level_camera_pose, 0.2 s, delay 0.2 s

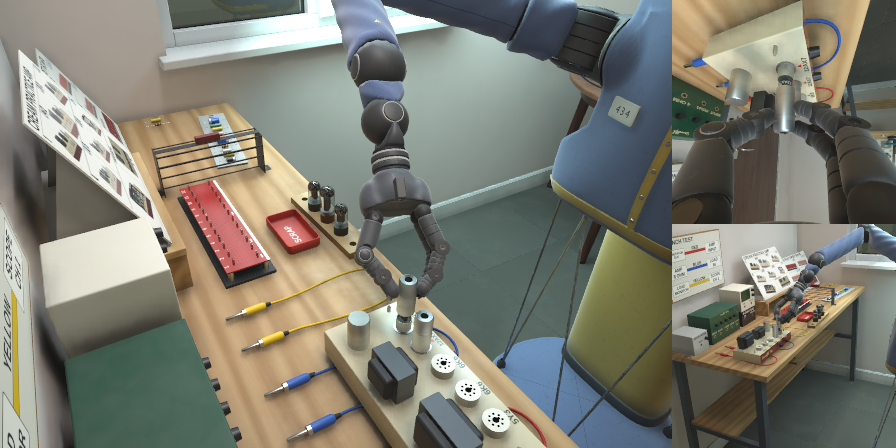R 100 496 561, 9 67 -73, 99 0 12, 21, tips 0 -23 176, 15 21 178, -15 21 178. Base. Camera 632, -1 57 82, 100 1 0
R525624390509567427599500512021t500500500i500500500m500500500 B500500500

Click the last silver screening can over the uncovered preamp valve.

R525630390509567427599500512006t500508497i500493498m500494498
